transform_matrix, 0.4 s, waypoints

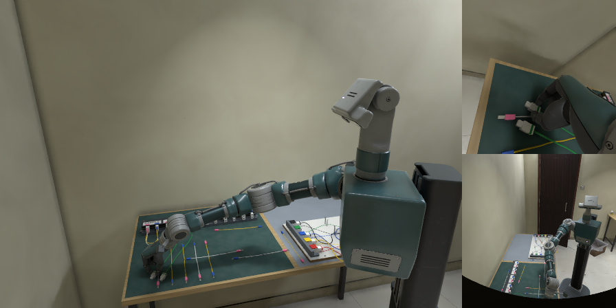R 740 25 15, 0 0 -100, 99 11 0, 1, tips 15 35 124, 16 60 126, 7 44 66, -10 41 58, -21 39 53. Base. Camera 141 761 745, 34 -89 -29, -94 -35 -2
matrix: -0.108 0.994 0.003 0.740 0.994 0.108 0.004 0.025 0.004 0.004 -1.000 0.015; gripper: 0.001; thumb: 0.015 0.035 0.124; index: 0.016 0.060 0.126; middle: 0.007 0.044 0.066; ring: -0.010 0.041 0.058; little: -0.021 0.039 0.053
base: 0.000 0.000 0.000

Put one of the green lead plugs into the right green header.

matrix: -0.108 0.994 0.008 0.740 0.994 0.108 0.002 0.024 0.001 0.008 -1.000 0.033; gripper: 0.000; thumb: 0.017 0.052 0.117; index: 0.019 0.041 0.119; middle: 0.007 0.045 0.063; ring: -0.010 0.042 0.056; little: -0.021 0.041 0.051
